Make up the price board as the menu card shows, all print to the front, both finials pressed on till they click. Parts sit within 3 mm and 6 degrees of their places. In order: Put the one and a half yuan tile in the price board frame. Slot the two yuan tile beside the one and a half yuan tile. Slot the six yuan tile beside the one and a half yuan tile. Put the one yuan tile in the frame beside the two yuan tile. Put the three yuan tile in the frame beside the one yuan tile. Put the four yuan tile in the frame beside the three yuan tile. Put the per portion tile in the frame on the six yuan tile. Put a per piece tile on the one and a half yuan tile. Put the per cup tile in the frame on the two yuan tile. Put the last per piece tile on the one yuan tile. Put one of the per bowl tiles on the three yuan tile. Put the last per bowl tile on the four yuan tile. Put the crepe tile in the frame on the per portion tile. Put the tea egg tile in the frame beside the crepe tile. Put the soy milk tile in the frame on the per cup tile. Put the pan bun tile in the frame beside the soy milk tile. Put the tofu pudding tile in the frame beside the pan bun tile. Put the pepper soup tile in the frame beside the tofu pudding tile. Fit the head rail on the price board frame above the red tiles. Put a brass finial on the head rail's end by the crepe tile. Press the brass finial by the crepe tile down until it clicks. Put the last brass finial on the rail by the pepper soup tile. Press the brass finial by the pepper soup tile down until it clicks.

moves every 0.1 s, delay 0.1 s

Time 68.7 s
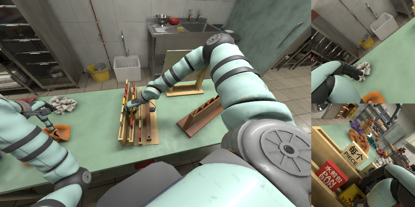C550 R471625335485599499401485493010t512529605i520552605m505551605e553534336 L403591303500600499548499412081t513510603i518411604m503410605e440607252 E471546

Rt500505500i500496500m500495500
Rt501500500i500496500m501500500
Rt501503499i499500500m500499499
Rt501508497i499498499m500497498
Rt501513495i499496498m499494497
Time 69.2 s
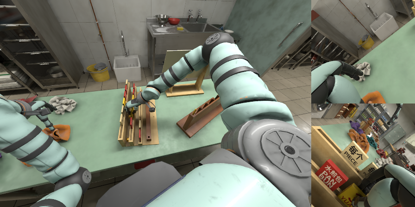C550 R471625335485599499401485493005t513531605i520549605m505549605e552533336 L403591303500600499548499412081t513510603i518411604m503410605e439607252 E471546

R500500497t501513495i499495498
hold
Ri499495498m500494497
hold
hold
R500493498
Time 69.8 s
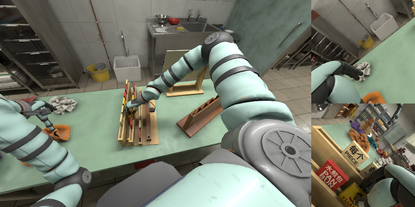C550 R471626334485599499401485493003t512532604i520549605m506549605e551533335 L403591303500600499548499412081t513510603i518411604m503410605e439607252 E471546

R501487497500499500500
R507482498500496500500
R517479502500493500500
R531476505501487499500
R544475507501480499500
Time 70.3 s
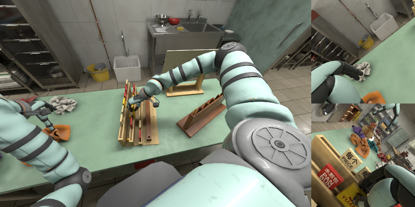C550 R478616336487599498403487481003t512532604i520549605m506548605e570541333 L403591303500600499548499412081t513510603i518411604m503410605e439607252 E471546

R552475509500475499500
R555476510499474499500
R556478510499473499500
R557479510500473499500
R558480511500473498500
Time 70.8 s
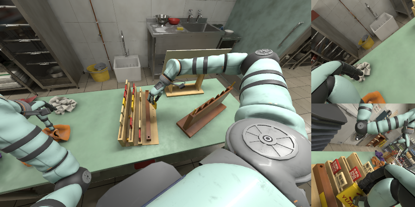C550 R509604342489599494423488438003t512532604i520548605m506548605e588540325 L403591303500600499548499412081t513510603i518411604m503410605e439607252 E471546

R558481511500473498500
R558482511500473498500
R558483511501472498500
R558484510501472497500
R558484510501472497500
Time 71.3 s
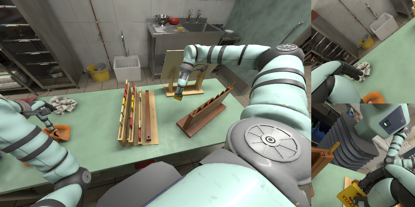C550 R541595348494599491464490407003t512532604i520548605m506548605e594534321 L403591303500600499548499412081t513510603i518411604m503410605e439607252 E471546

R559485511501472498500
R559487511501472498500
R559488511501472497500e499485496
R559489510501472497500
R560491510501472498500
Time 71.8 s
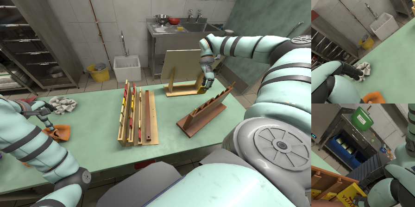C550 R571589354499600492510492401003t512532604i520548605m506548605e595529318 L402591303500600499548499412081t513510603i518411604m503410605e439607252 E471546

R561495511501472498500
R558500511502473498500
R553507510502475498500
R540511507501481498500
R522513503501489498500
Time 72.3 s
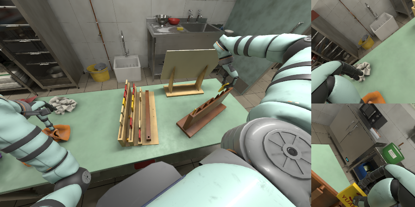C550 R603591360502600494556494418003t512532604i520548605m506548605e599526313 L402591303500600499548499412081t513510603i518411604m503410605e438607252 E471546

R508510501
R502503499501498499500
hold
hold
R500498499
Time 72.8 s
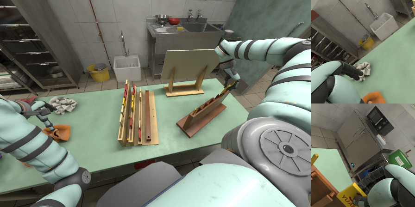C550 R605594361503600495560494420003t512532604i520548605m506548605e600527313 L402591303500600499548499412081t513510603i518411604m503410605e439607252 E471546

hold
R499499499500500499500
R498501500497500496500
R497503501495500495500
R498505501
R500507499
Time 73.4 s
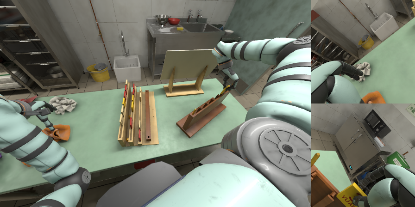C550 R605596361508599490559487421003t512532604i520548605m506548605e596528317 L402591303500600499548499412081t513510603i518411604m503410605e439607252 E471546

R500509498
R500511498
R500511498
R499509498
hold
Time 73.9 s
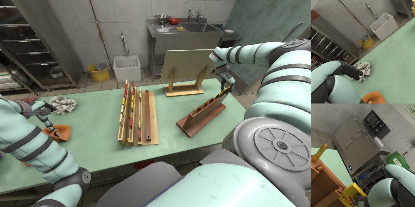C550 R605602361508599490560487421003t512532604i520548605m506548605e596531318 L402591303500600499548499412081t513510603i518411604m503410605e438607252 E471546

hold
hold
hold
hold
R500498499
R500497500
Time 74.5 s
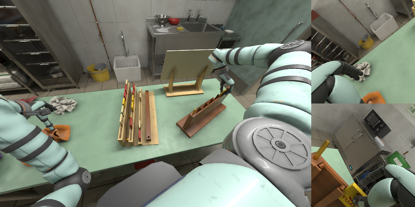C550 R605603361508599490560487421003t512532604i520548605m506548605e596531318 L402591303500600499548499412081t513510603i518411604m503410605e439607252 E471546

hold
hold
Rt500511497m499495499
Rt500505498i500498499m500498499
R499497498t500500499i500501500m500500499
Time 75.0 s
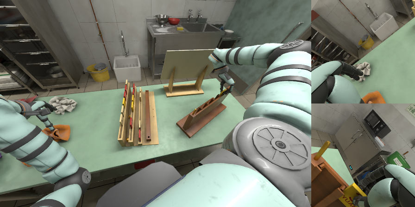C550 R605603362508599490560487421004t512532604i520549605m505549605e596531318 L402591303500600499548499412081t513510603i518411604m503410605e439607252 E471546

R499495498t500499500m500501500
R500494499t500499500i500502500m500502500
R500492499t500498500i500502500m500502500
R499489497t500497500i500504500m500503500
R498487490500501499500t500493500i500506500m500505500
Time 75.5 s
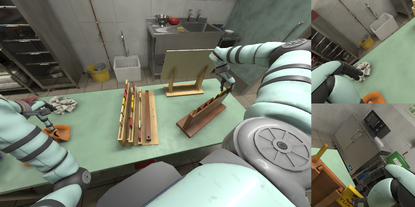C550 R605600362508599490560487421009t512529604i520551605m505551605e596530318 L402591303500600499548499412081t513510603i518411604m503410605e439607252 E471546

R493487481500503499500i500504500m500505500
R478493470500509499500t501495500
R462499462500517499500i500501500
R450502465500522499500
R444504473500525499500
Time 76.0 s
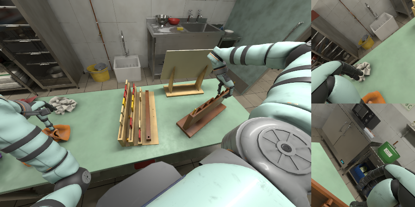C550 R593597348509599490544487411021t513523604i520556605m505556605e601528312 L402591303500600499548499412081t513510603i518411604m503410605e438607252 E471546

R441505481500527498500
R439505486500527498500
R438505489499527499500
R439505491499528499500
R439505493499528499500
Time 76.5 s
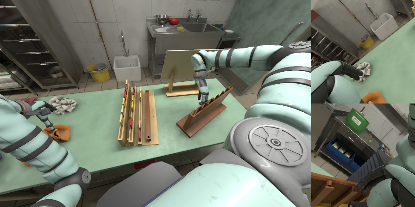C550 R560601340508599486496486401021t513522604i520556605m505556605e597531317 L402591303500600499548499412081t513510603i518411604m503410605e439607252 E471546

R438506495499528499500e484510514
R438506498499528499500
R438506500499528499500
R438506502499529500500
R439507504499529500500
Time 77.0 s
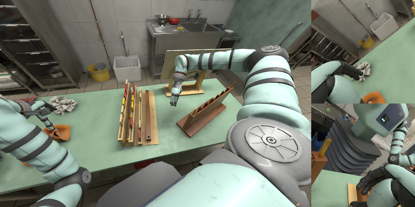C550 R524605339504598481443486419021t513522604i520556605m505556605e586539326 L403591303500600499548499412081t513510603i518411604m503410605e439607252 E471546

R439508506499528500500
R439508509499528500500
R440508511498528500500
R441509514498527501500
R443510519499526501500
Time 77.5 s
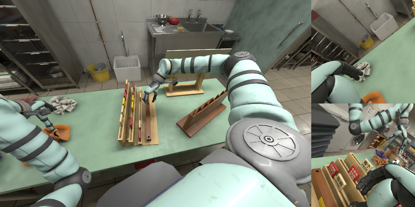C550 R491610345495597477411486458021t513522604i520556605m505556605e572547333 L403591303500600499548499412081t513510603i518411604m503410605e439607252 E471546

R446512524499526501500
R454513531499522501500
R464512534500517501500
R478510528501511501500
R491506520
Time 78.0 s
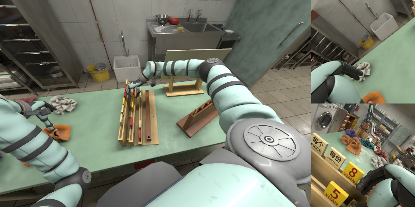C550 R469617361488597477402485491021t513522604i520556605m505556605e554555336 L403591303500600499548499412081t513510603i518411604m503410605e440607252 E471546

R498502510
R500500502501501500500
hold
hold
hold
hold
